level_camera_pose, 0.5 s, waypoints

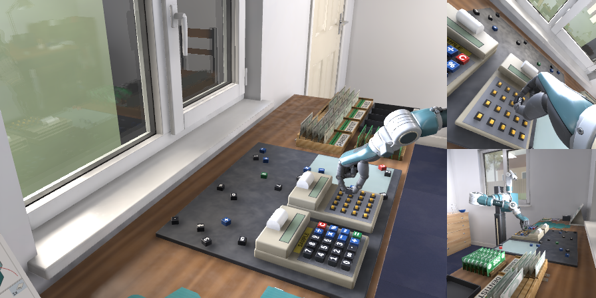R 347 574 982, 0 100 0, -88 0 48, 6, tips 15 32 124, 15 62 125, 7 45 62, -10 42 56, -22 42 51. Base. Camera 1413, -1 42 91, 100 1 0
R587644496500600500412500548006t500500500i500500500m500500500r500500500l500500500 B500500500

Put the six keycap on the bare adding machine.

R587645495500600500412500547000t501512496i502488496r500500501
